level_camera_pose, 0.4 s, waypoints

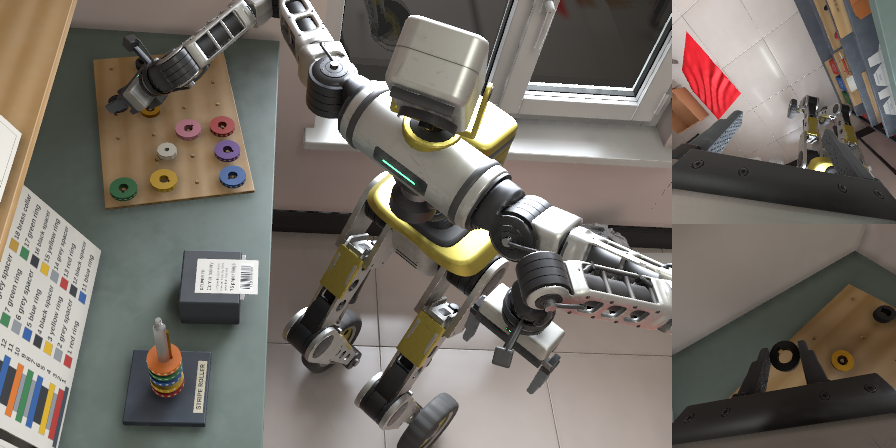R -341 1191 1226, -67 70 25, 35 -1 94, 38. L 346 1038 578, 0 100 0, -72 0 69, 110. Base. Camera 1323, 7 78 62, 100 -9 0
R415798557433570525535499594038 L587759394500600500428500569110 B500500500

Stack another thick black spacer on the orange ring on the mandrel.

R421792535430571492489500599028
